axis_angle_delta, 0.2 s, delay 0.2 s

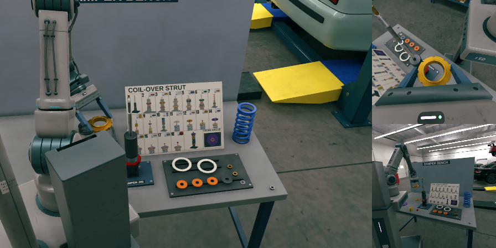R 275 -214 287, -66 -22 -71, -31 95 0, 85. Base. Camera -647 177 1053, 60 -51 -62, -61 -79 6

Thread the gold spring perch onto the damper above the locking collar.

position: -1.3 -1.9 10.1; rotation: -0.02 0.01 1.00 9.0; gripper: 7.6
base: 0.0 0.0 0.0
